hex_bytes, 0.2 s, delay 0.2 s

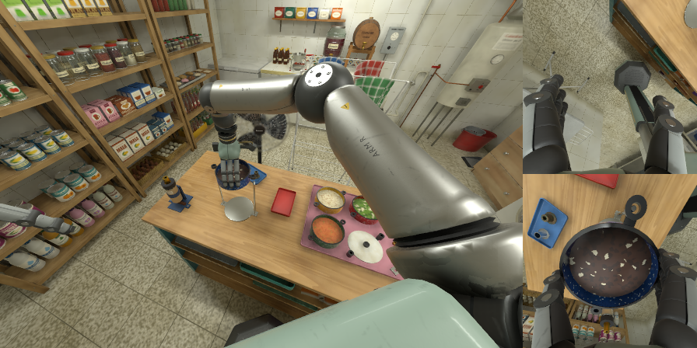R -112 485 502, 1 100 0, 3 0 -100, 126, tips 0 -77 144, 23 72 147, 0 77 145, -23 73 146. L -448 307 139, 0 100 0, 96 0 28, 126, tips 0 76 145, 23 -74 147, 0 -74 147, -23 -74 147. Base. Head -16 45. Camera 754, 0 71 70, 100 0 0

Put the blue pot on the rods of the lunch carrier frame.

81080E8538008008000948008008008008008008008008008008008008008047FF800800800000800800800800800800800800800800800800800800800800800
